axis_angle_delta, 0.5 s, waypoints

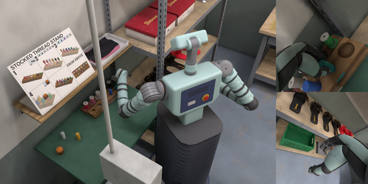R 223 -300 9, 0 0 -100, 100 1 0, 55, tips 13 5 105, 18 73 105, 3 73 106. L 542 270 70, 0 -1 -100, -95 -30 0, 17, tips 12 -23 105, 18 -52 105, 3 -54 105. Base. Camera -938 770 1544, 64 -30 -71, -44 -90 -2

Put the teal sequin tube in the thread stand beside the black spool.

right position: 0.0 0.0 0.0; rotation: -0.92 -0.39 -0.01 0.1; gripper: 5.6; thumb: 0.0 0.0 0.0; index: 0.0 0.1 0.0; middle: 0.0 0.0 0.0
left position: 0.0 0.0 -0.1; gripper: 2.3; thumb: 0.0 0.3 0.0; index: 0.0 -0.4 0.0; middle: 0.0 -0.3 0.0
base: 0.0 0.0 0.0
